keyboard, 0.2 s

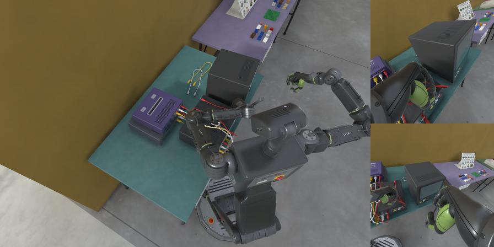R 580 975 811, -41 91 -12, -27 1 96, 11, tips 17 29 106, 17 65 108, 6 43 74, -10 40 66, -21 39 59. L 356 1167 811, 32 91 25, 52 5 -85, 0, tips 18 -38 107, 19 -51 108, 6 -45 63, -10 -43 56, -22 -42 51. Base. Camera 1391, 0 86 51, 100 0 0

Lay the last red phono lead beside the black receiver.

L> d15 f28 s7 k2 j1
